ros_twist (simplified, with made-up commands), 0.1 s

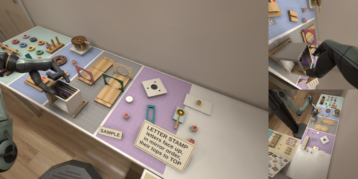R 472 -19 139, -25 -68 -69, 96 -28 -7, 42, tips 19 14 149, 19 99 150, 8 53 89, -13 48 79. Base. Camera 155 -409 619, 61 9 -78, 20 -98 5

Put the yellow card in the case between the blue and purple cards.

twist: {linear: {x: 0.000, y: 0.000, z: 0.000}, angular: {x: 0.00, y: 0.00, z: 0.00}}
gripper: {position: 0.057}
thumb: {thumb_x: 0.000, thumb_y: -0.034, thumb_z: 0.000}
index: {index_x: 0.002, index_y: 0.026, index_z: 0.001}
middle: {middle_x: 0.000, middle_y: 0.000, middle_z: 0.000}
ring: {ring_x: 0.000, ring_y: 0.000, ring_z: 0.000}
cmd_vel: {linear: {x: 0.000, y: 0.000}, angular: {z: 0.00}}
